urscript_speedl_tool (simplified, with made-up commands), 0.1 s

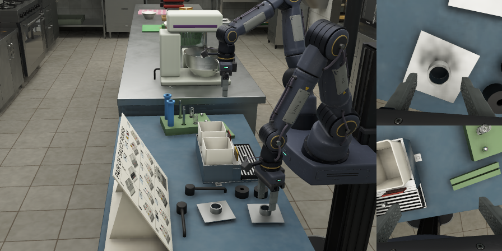R 156 575 1685, 0 100 0, 3 0 100, 110. L 258 763 1153, 1 100 0, -33 0 94, 61. Base. Camera 820, 1 40 92, 100 -1 0

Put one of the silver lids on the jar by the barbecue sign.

right: speedl(in_tool([-0.026, 0.231, -0.039, 0.03, 0.01, 0.11]), a=5)
right: rq_move(0)
left: speedl(in_tool([0.000, 0.000, 0.000, 0.00, 0.00, 0.00]), a=5)
left: rq_move(113)
set_base([0.000, 0.000, 0.00])
